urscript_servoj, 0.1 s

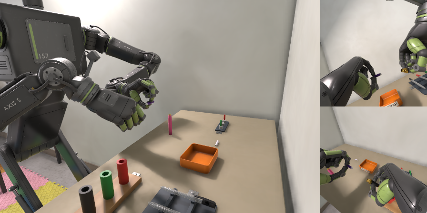R joints 25 25 -27 112 42 -72 43, 479 -55 904, -9 55 -83, 99 14 -1, 0, tips 18 35 107, 19 55 107, 6 45 63, -10 43 56, -22 41 51. L joints 62 35 -108 119 -42 -84 113, 491 45 940, 80 -22 -56, -57 1 -82, 0, tips 18 -36 106, 20 -53 108, 7 -45 63, -10 -43 56, -22 -42 51. Torso joints 417. Base. Camera 786 -435 1087, -47 84 -27, 88 48 -4
servoj([0.4389, 0.4289, -0.4728, 1.9546, 0.7415, -1.2586, 0.7480]) # right
rq_move(255) # right
set_thumb([0.018, 0.035, 0.107]) # right
set_index([0.019, 0.055, 0.107]) # right
set_middle([0.006, 0.045, 0.063]) # right
set_ring([-0.010, 0.043, 0.056]) # right
set_little([-0.022, 0.041, 0.051]) # right
servoj([1.0901, 0.6050, -1.8785, 2.0820, -0.7319, -1.4646, 1.9678]) # left
rq_move(255) # left
set_thumb([0.018, -0.036, 0.106]) # left
set_index([0.020, -0.053, 0.108]) # left
set_middle([0.007, -0.045, 0.063]) # left
set_ring([-0.010, -0.043, 0.056]) # left
set_little([-0.022, -0.042, 0.051]) # left
set_torso([0.417])
set_base([0.000, 0.000, 0.0000])

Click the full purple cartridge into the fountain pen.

servoj([0.4389, 0.4292, -0.4724, 1.9555, 0.7417, -1.2584, 0.7481]) # right
set_thumb([0.020, 0.051, 0.099]) # right
set_index([0.023, 0.039, 0.096]) # right
set_middle([0.007, 0.044, 0.063]) # right
set_little([-0.021, 0.041, 0.051]) # right
servoj([1.0939, 0.4804, -1.9335, 2.0483, -0.8050, -1.6570, 1.7019]) # left
set_thumb([0.019, -0.041, 0.104]) # left
set_index([0.020, -0.050, 0.106]) # left
set_middle([0.007, -0.045, 0.064]) # left
set_ring([-0.010, -0.043, 0.057]) # left
set_little([-0.022, -0.042, 0.052]) # left
set_base([0.000, 0.000, -0.0002])
